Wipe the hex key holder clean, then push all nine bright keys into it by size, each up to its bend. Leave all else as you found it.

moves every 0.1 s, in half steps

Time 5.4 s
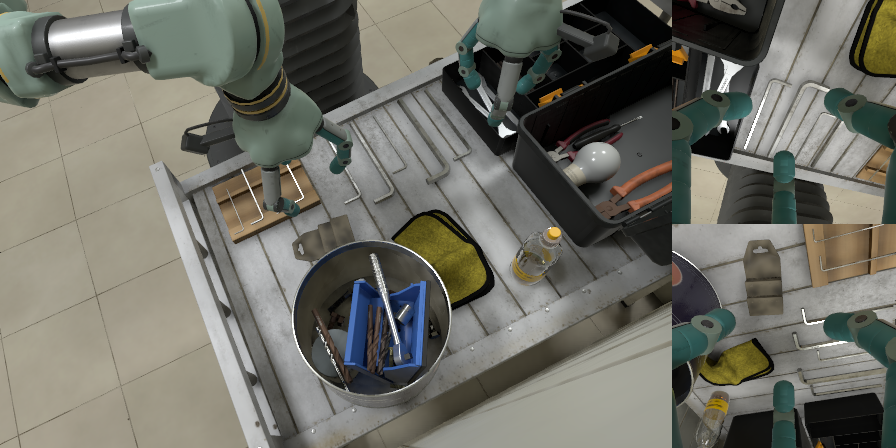C564 R477623327509600503529495596070t500453646i536521646m464521646e401566335 L539619352497600494482493402055t500539647i529483647m471483647e567568421

R511560505500486498500 L491494475498456502500t500497499i493504498m507504498
R504550504i502501500m498501500 L489494475498456502500t500489497i483509494m517509494
R500528502t500501500 L489494475496454500500t500497500i500499500m500499500
R498512502 L490496477496456502500
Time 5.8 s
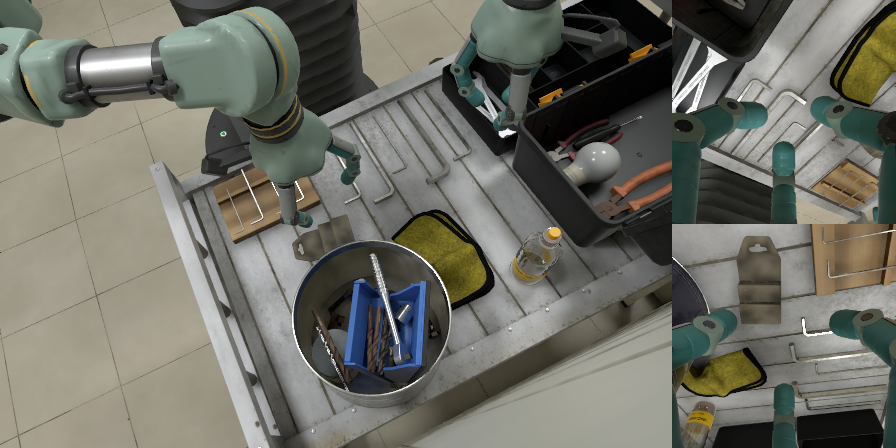C564 R478631328510599503524495597074t500455647i539522647m461522647e402572335 L537618347498600492510492401038t500531646i521487645m479487645e564569417

L492498477498454502500
L492500477498456502500i504498501m496498501e477520474
L489500475498456502500
L491502475496454502500
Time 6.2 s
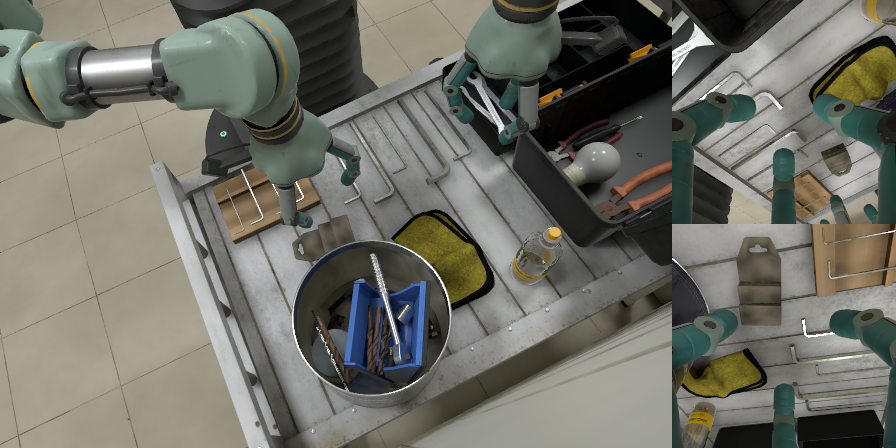C564 R478631328510599503524495597074t500455647i539522647m461522647e402573335 L536619342499600491536492407048t500532647i527484647m473484647e561572414

L491500475496454502500
L492502477498454502500
L489502475498456502500
L491502475498456502500
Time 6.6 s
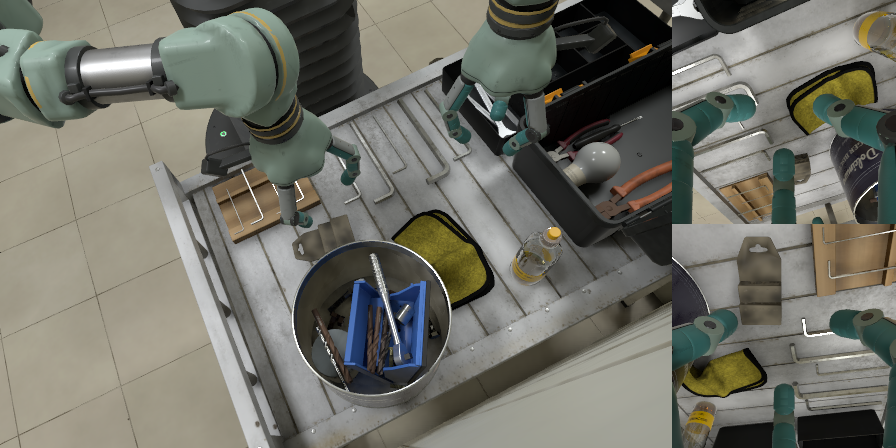C564 R478631328510599503525495597074t500455647i539522647m461522647e402573335 L535619338500599489561491421048t500532647i527484647m473484647e557574410

L489502475496456502500
L491502475496454500500
L489502475498454502500e474498479
L491502475498454502500e474494479
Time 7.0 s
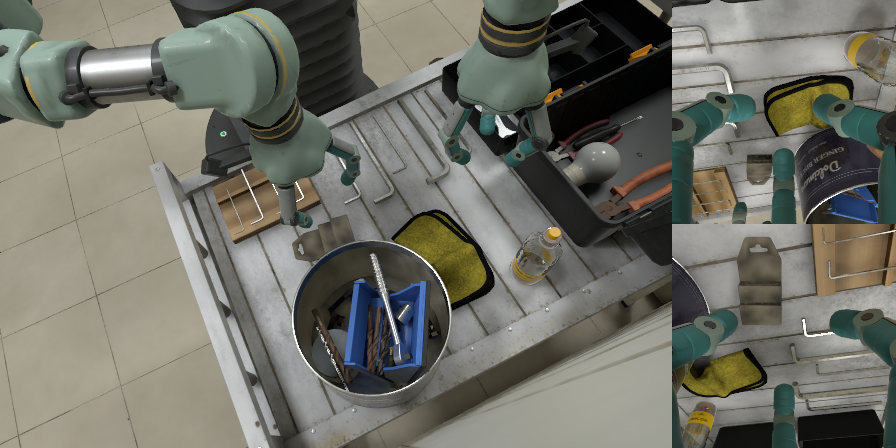C564 R478631327510599503525495597074t500455647i539522647m461522647e402573335 L533620333502599488580492441048t500532647i527484647m473484647e553575407

L491500475498456502500e472494477
L492502477498456502500e472496477
L491500475496456502500e472494477
L489502475496454502500
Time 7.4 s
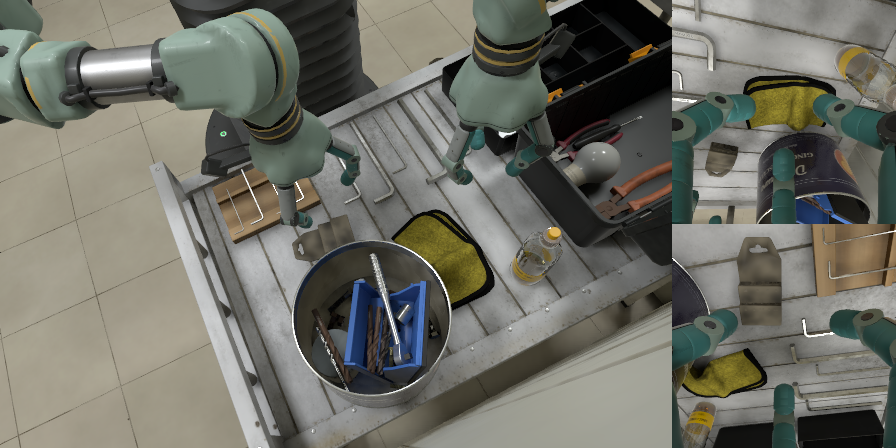C564 R478631327510599503525495597074t500455647i539522647m461522647e402573335 L532621328504599488594492465048t500532647i527484647m473484647e549573403

L492502477496456502500
L490502477498458502500e465494475
L494500482498466500500
L495498486498474500500
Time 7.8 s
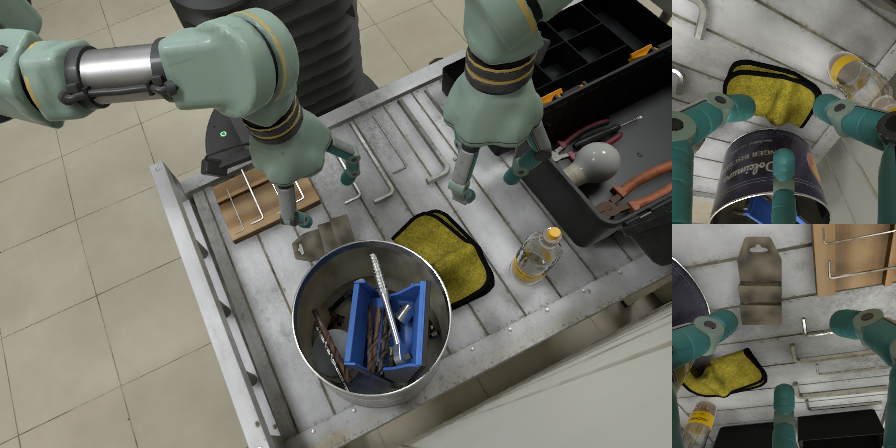C564 R478631327510599503525495597074t500455647i539522647m461522647e402573335 L531622324506599487599493489048t500532647i527484647m473484647e545572400

hold
hold
L498498502500498500500
hold
